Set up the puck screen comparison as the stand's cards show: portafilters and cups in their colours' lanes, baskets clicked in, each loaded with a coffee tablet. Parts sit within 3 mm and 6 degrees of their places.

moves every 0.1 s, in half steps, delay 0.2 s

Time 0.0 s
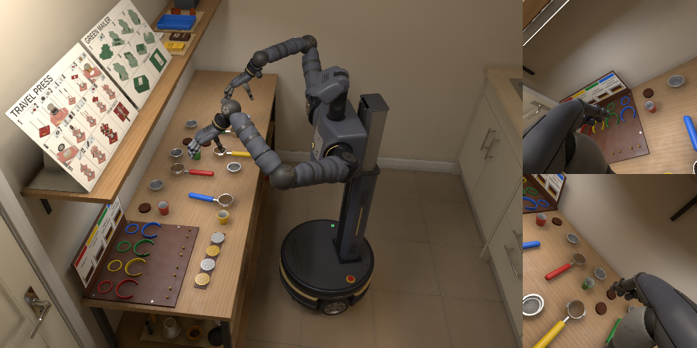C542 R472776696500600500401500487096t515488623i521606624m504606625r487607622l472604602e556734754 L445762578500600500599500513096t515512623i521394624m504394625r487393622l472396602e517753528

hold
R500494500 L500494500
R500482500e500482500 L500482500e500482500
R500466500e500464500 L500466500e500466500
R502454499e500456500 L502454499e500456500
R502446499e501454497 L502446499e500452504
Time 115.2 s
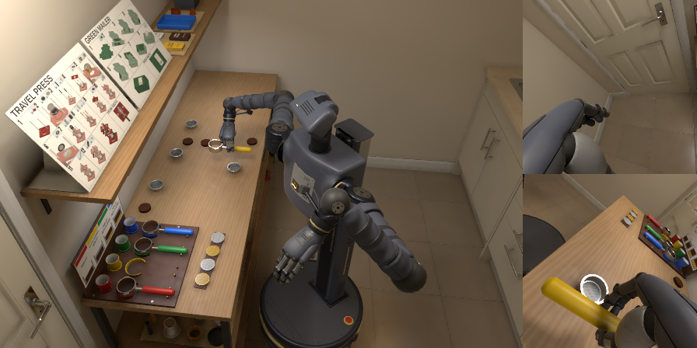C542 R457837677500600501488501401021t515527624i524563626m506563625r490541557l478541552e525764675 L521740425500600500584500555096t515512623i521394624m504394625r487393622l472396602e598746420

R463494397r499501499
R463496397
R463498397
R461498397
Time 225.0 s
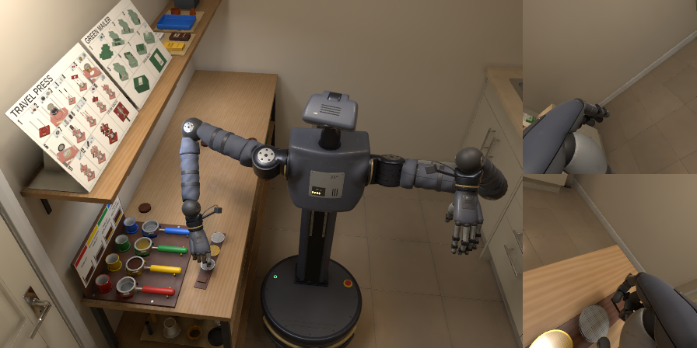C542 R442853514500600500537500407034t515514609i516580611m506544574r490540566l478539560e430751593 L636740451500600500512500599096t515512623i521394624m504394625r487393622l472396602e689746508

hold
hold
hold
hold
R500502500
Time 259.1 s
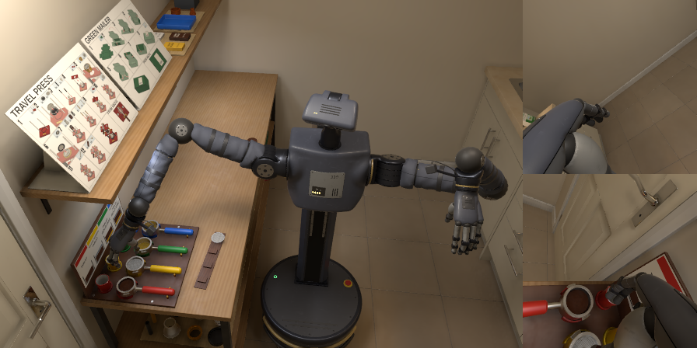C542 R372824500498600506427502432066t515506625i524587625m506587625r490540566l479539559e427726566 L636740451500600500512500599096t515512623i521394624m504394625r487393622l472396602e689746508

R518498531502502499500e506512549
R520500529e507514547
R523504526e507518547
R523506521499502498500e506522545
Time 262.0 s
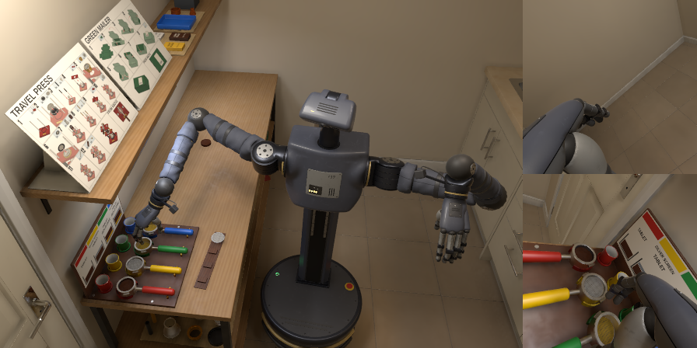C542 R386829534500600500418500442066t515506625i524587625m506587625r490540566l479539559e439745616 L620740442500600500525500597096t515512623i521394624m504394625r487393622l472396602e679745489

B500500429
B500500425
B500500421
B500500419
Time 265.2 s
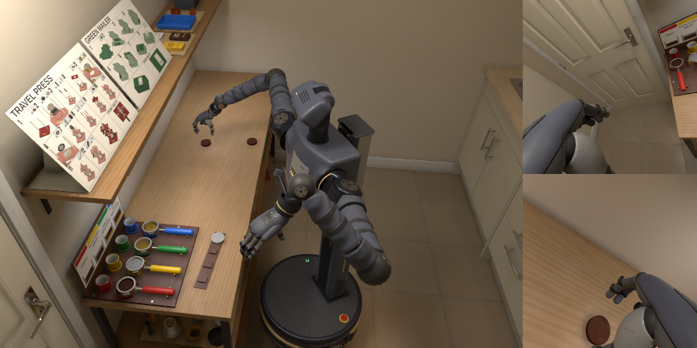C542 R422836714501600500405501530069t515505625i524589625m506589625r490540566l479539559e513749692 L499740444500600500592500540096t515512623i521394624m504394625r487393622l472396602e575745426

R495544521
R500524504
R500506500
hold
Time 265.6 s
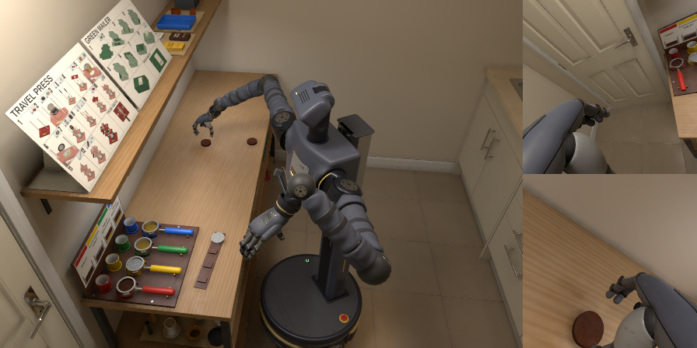C542 R420845720500600500404500530069t515505625i524589625m506589625r490540566l479539559e507754692 L499740444500600500592500540096t515512623i521394624m504394625r487393622l472396602e575745426

hold
hold
hold
R502518499
R504536499
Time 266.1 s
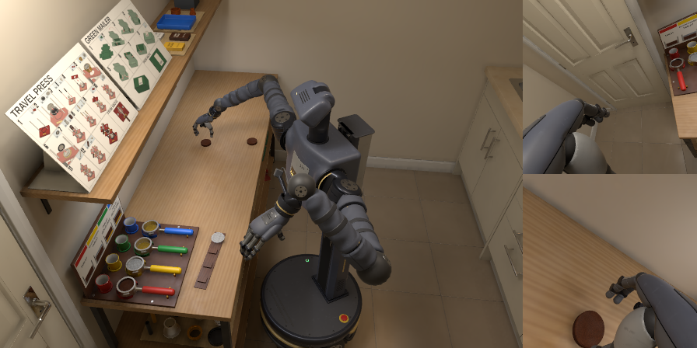C542 R420845720500600500404500530069t515505625i524589625m506589625r490540566l479539559e507754692 L499740444500600500592500540096t515512623i521394624m504394625r487393622l472396602e575745426

R502548499
R500552500
R498540501
R500524500
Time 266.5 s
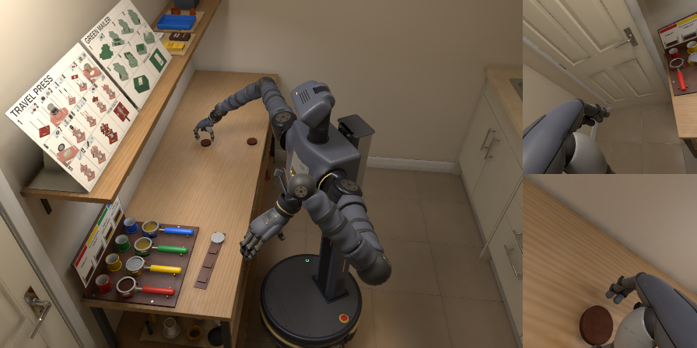C542 R420854720500600500404500530069t515505625i524589625m506589625r490540566l479539559e502758691 L499740444500600500592500540096t515512623i521394624m504394625r487393622l472396602e575745426

hold
R500502500
hold
hold
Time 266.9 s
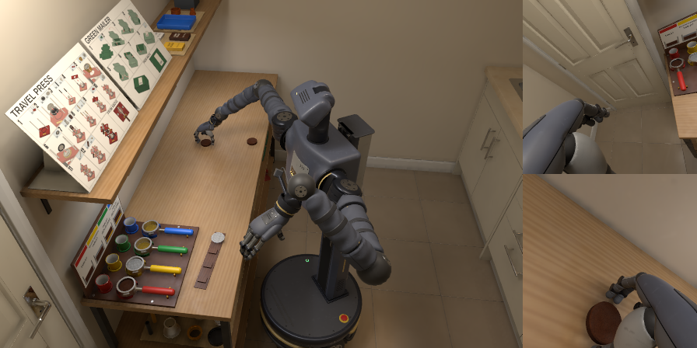C542 R420858720500600500404500530069t515505625i524589625m506589625r490540566l479539559e500759690 L499740444500600500592500540096t515512623i521394624m504394625r487393622l472396602e575745426

Rt500503500i500495500m500496500
Rt500504500i500494500m500495500
Rm500495500
Rt500504500i500495500m500495500
Rt500504500i500495500m500495500
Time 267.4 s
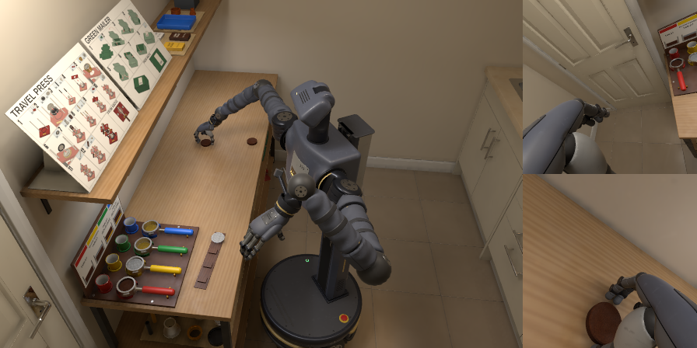C542 R420858720500600500404500530062t515508625i524584625m506585625r490540566l479539559e500759690 L499740444500600500592500540096t515512623i521394624m504394625r487393622l472396602e575745426

Ri500495500m500495500
Rt500504500i500495500m500495500
Rt500499500i499500500m500495500
Ri499500500m501500500
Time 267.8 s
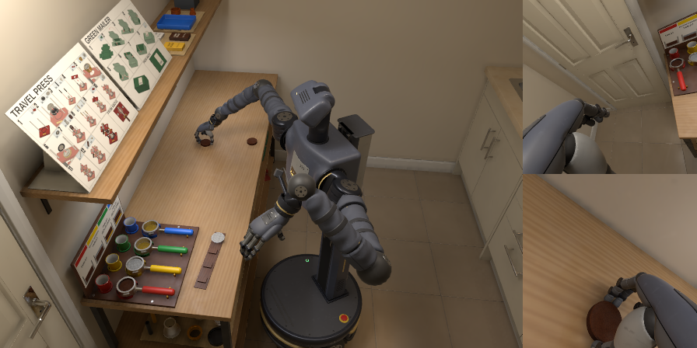C542 R420858720500600500404500530054t515511625i524579625m506580625r490540566l479539559e500759690 L499740444500600500592500540096t515512623i521394624m504394625r487393622l472396602e575745426

Rt500505500i500498500m500499500r500500499
Rt501511499i500495500m500498499r500500497l500501498
Rt501514499i500494500m500496499l501500497
R500498500t501512499m500495499r500500497l501500497
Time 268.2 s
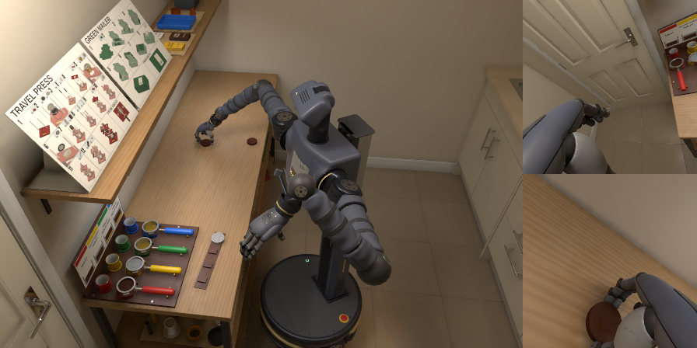C542 R420858720500600500404500530052t515511625i524578625m506578625r490540565l479539559e500759690 L499740444500600500592500540096t515512623i521394624m504394625r487393622l472396602e575745426

R500490500t501512499i499492499m500493499r500500497l501500497
R502478499498498501500r500500497
R500456494498496501500r500500497l500500498
R495436481500492500500r500500497l500500498
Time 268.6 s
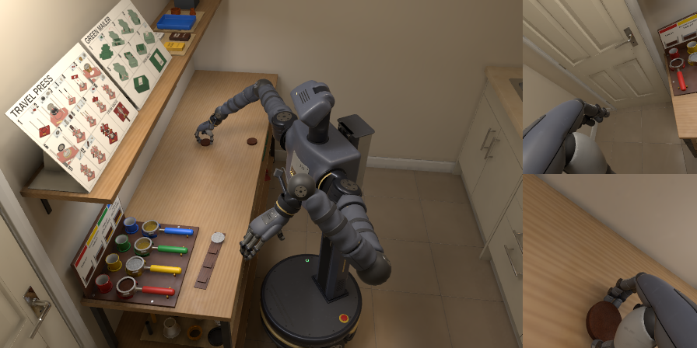C542 R420854720500600500404500529051t515512625i524578626m506578625r490540561l479539555e502758691 L499740444500600500592500540096t515512623i521394624m504394625r487393622l472396602e575745426

R489428455502490499500
R482432430500488500500r500501498l500501498
R475450411500486500500
R472470399500484500500
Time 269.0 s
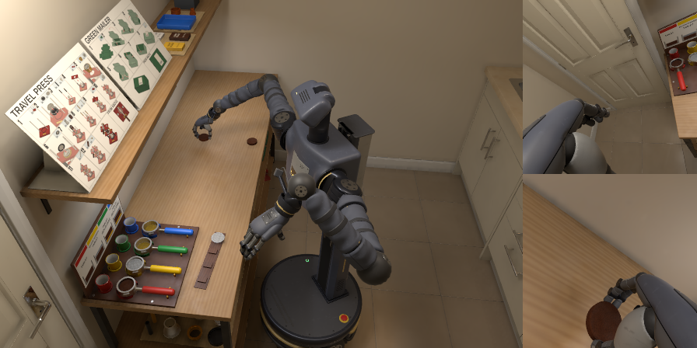C542 R418841711500600500403500522051t515512625i524578626m506578625r490540558l479539553e508751692 L499740444500600500592500540096t515512623i521394624m504394625r487393622l472396602e575745426

R473486395498484501500r500501499l500501499
R473494395498484501500e484510498
R472498393500484500500
R469498392500484500500r499501499l500501499
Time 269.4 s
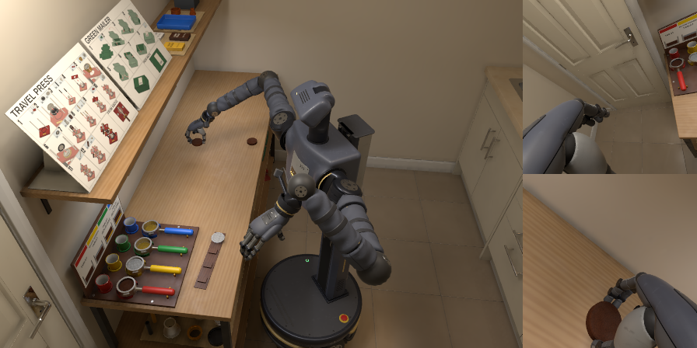C542 R412837689500600500401500511051t515512625i524578626m506578625r490541557l478541552e506750691 L499740444500600500592500540096t515512623i521394624m504394625r487393622l472396602e575745426

R472500393498484501500
R473500395497484499500
R473500395500482500500
R472500393500482500500
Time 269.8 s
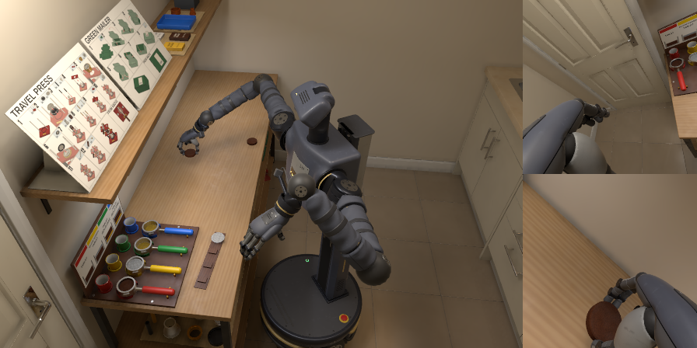C542 R406837666500600500400500499051t515512625i524578626m506578625r490542556l478542551e498753689 L499740444500600500592500540096t515512623i521394624m504394625r487393622l472396602e575745426

R472500393500484500500
R473500395500484500500
R473500395498482501500
R473500395498482501500
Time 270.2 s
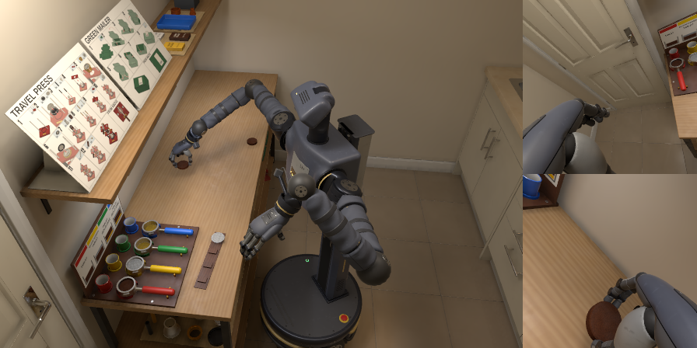C542 R400837643500600500401500486051t515512625i524578626m506578625r490542556l478542551e487758685 L499740444500600500592500540096t515512623i521394624m504394625r487393622l472396602e575745426

R473498395500484500500
R472498393500484500500e436520456
R470500394500484500500e436514452
R473500395501484502500e439520446
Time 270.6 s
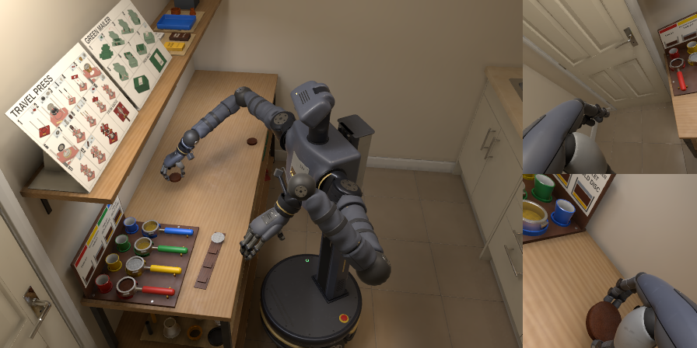C542 R393837619500600500404500473051t515512625i524578626m506578625r490542556l478542551e474764677 L499740444500600500592500540096t515512623i521394624m504394625r487393622l472396602e575745426

R473500395501484502500e442522443
R473500395500484500500
R473498395500484500500
R473500395500484500500
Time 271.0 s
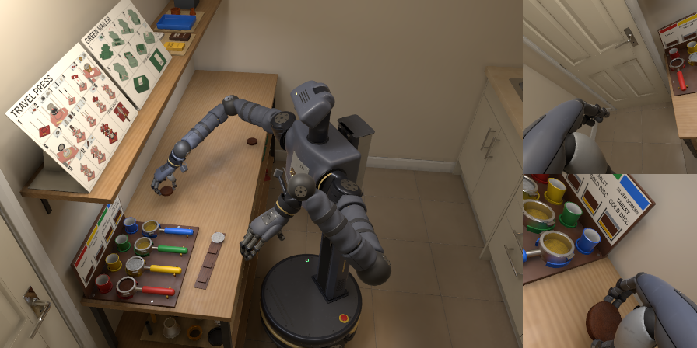C542 R387837596500600500408500462051t515512625i524578626m506578625r490542556l478542551e461768664 L499740444500600500592500540096t515512623i521394624m504394625r487393622l472396602e575745426

R473500395498484501500
R473500395498486501500
R474504399501486502500e459508415
R478512408501488502500
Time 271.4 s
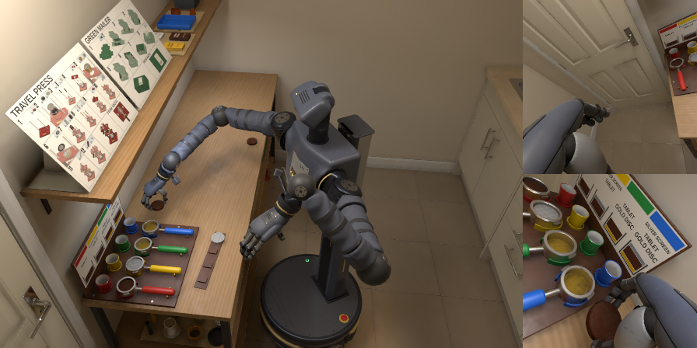C542 R381837573500600500413500451051t515512625i524578626m506578625r490542556l478542551e450772648 L499740444500600500592500540096t515512623i521394624m504394625r487393622l472396602e575745426

R483520434498492501500
R490526463498496501500
R495516487
R499506498
